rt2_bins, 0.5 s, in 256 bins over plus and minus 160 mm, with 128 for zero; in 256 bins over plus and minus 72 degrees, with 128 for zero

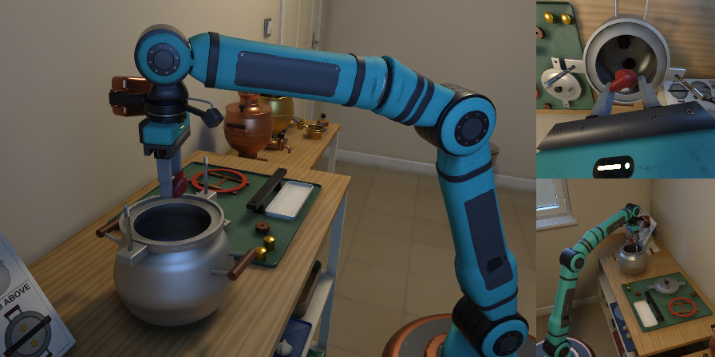R 749 353 261, 0 -1 -100, -16 99 -1, 42. Camera 414 994 601, 22 -88 -42, -97 -26 4

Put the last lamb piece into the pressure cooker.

0 128 127 127 128 128 128 163
